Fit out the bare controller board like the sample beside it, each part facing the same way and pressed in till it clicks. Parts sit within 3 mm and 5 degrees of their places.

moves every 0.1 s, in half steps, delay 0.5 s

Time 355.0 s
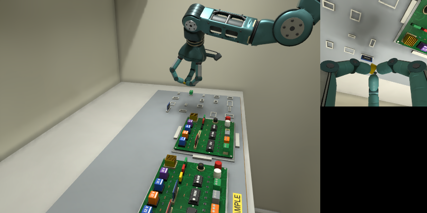C523 R522567457482598503458495410014t500485637i513508637m487508636e586514416

R497514402497498488500i497497497m504496497
R496516416496498489500i497497498m503496497
R498520445498498492500i497497498m503496497
R500522472i497497498m503496497
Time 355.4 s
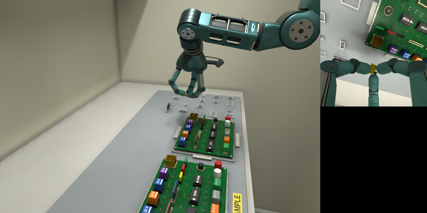C523 R522571435492600502459498409014t500485637i513508636m487508636e584514408

R502516492499500498500i497497498m503496498
Ri497497498m503496498
Ri497497498m503496498
Ri497497498m503496497
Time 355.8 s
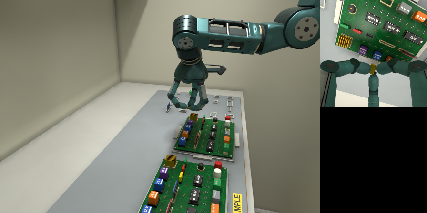C523 R521574417499600501461500408014t500485637i513508636m487508636e580512401

R498504501i497497498m503496497
R497518502i497497498m503496497
R494530506i497497497m503496497
R496538505i497497497m503496497
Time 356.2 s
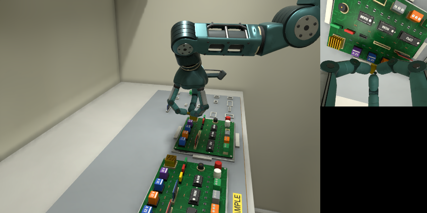C523 R521576416500600500461500408013t500485637i513508636m487508636e580512400

R499538503i497497497m503496497
R501530502i497497498m503496497
R500520500i497497498m503496497
Ri497497498m503496497
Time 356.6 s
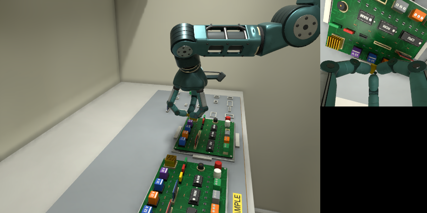C523 R521579417500600500461500408013t500485637i513508636m487508636e579511401

Ri497496498m503496497
Ri497496498m503496497
Ri497496498m503496497
Rt500503498i498498498m502497498
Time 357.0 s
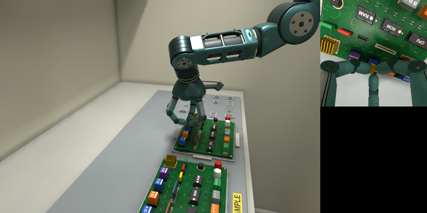C523 R520586417500600500461500408014t500485637i513508636m487508636e577510401

Rt500501499i499499499m501499499
Rt500499500i501500500m499500500
Rt500498500i501501500m499501500
Rt500497500i502501500m498501500
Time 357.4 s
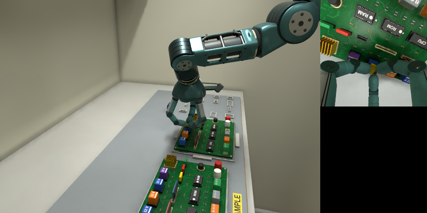C523 R520586417500600500461500408014t500485637i513508636m487508636e577510401

Rt500495500i504503500m496503500
hold
hold
hold
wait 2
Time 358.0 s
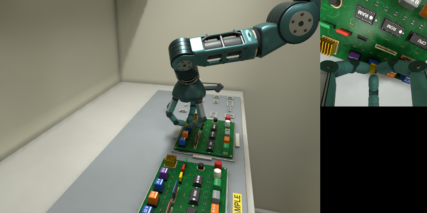C523 R520586417500600500461500408017t500483637i514508636m486508636e577510401

R500494500
R500486500
R501472502
R501464502
R500474500
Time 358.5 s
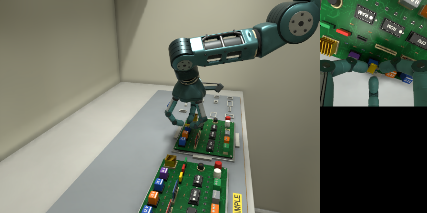C523 R520586417500600500461500408024t500480637i518510636m482510636e577510401

R502490499
hold
hold
R498490501
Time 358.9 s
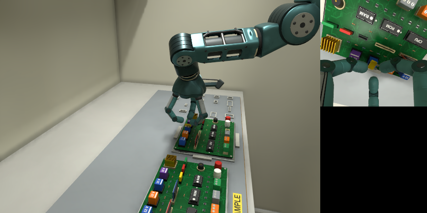C523 R520581417500600500461500408024t500480637i518510636m482510636e578511401

R498480501
R500472500
R502474499
R502482499
hold
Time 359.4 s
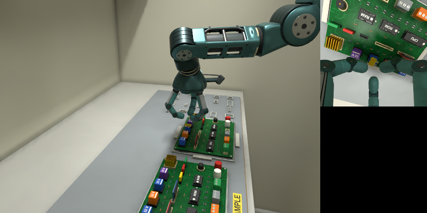C523 R521580417500600500461500408024t500480637i518510636m482510636e579511401

hold
hold
Rt500497502i502501502m498501503
Rt500484511i514508512m486508512
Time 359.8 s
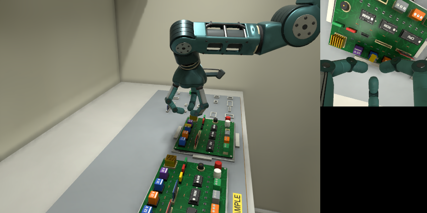C523 R521575417500600500461500408024t500480637i518510636m482510636e579511401

Rt500461518i534520518m466519518
Rt500450514i548528514m452527514
Rt500453504i542525504m457525504
Rt500471498i526515498m474515498
hold
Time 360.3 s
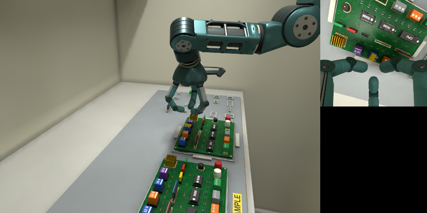C523 R521574417500600500461500408032t500475640i521512640m479512640e579511401

hold
hold
R495482503498500501500t500511500i495497500m504497500
R489462509498502501500t500514500i490494500m509495500
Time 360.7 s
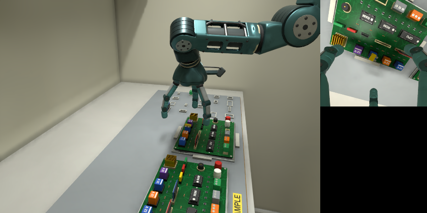C523 R521574417500600500461500408137t500424654i567539654m433539654e579511401

R474442518496508505500m510494500
R460436526493514509500t500507499i491495499m509495499
R442436532488522512500t500505500i491495500m509495500
R432444534486530511500t500504500i490494500m509495500
